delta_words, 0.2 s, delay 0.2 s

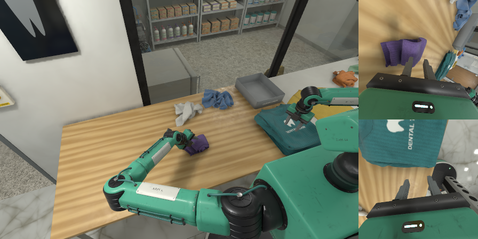R 590 790 654, 0 100 -1, 62 -1 -79, 49. L 67 910 652, 58 70 42, 56 -71 41, 28. Base. Camera 990, -2 74 67, 100 2 0

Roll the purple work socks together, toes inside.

R right 0 L right 3 up 16 away 4 tipnear 7 cw 4 tipleft 11 open 4 B500500500
